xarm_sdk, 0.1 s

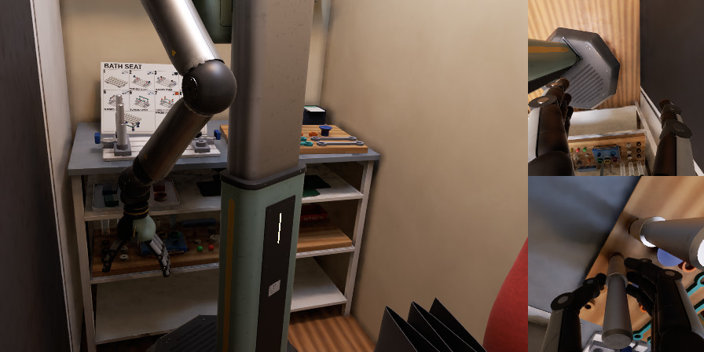R 414 -675 906, 0 -1 -100, -100 0 0, 27, tips 0 -22 144, 23 20 146, 0 23 147, -23 20 146. L 75 250 671, 0 2 -100, 66 75 2, 126, tips 0 76 145, 23 -74 147, 0 -74 147, -23 -74 147. Base. Camera -772 791 1301, 60 -72 -35, -75 -65 6
right.set_servo_cartesian([413.6, -674.6, 906.3, 179.7, -0.3, -89.9])
right.set_gripper_position(185)
right.move_thumb(0.0, -22.4, 144.4)
right.move_index(23.0, 20.3, 145.7)
right.move_middle(0.0, 22.7, 146.9)
right.move_ring(-23.0, 19.6, 145.8)
left.set_servo_cartesian([74.6, 250.5, 671.2, 179.1, -1.0, 138.4])
left.set_gripper_position(850)
left.move_thumb(0.0, 75.7, 144.9)
left.move_index(23.0, -74.1, 146.5)
left.move_middle(0.0, -74.1, 146.5)
left.move_ring(-23.0, -74.0, 146.5)
base.move(0.0, 0.0, 0.0)

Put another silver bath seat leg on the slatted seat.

right.set_servo_cartesian([414.2, -674.9, 914.8, 179.7, -0.4, -89.9])
right.set_gripper_position(78)
right.move_thumb(0.0, -14.2, 142.0)
right.move_index(23.0, 16.3, 144.7)
right.move_middle(0.0, 13.7, 143.9)
right.move_ring(-23.0, 15.6, 144.8)
left.set_servo_cartesian([74.5, 250.5, 671.2, 179.2, -1.0, 138.4])
base.move(-0.1, -0.1, 0.0)
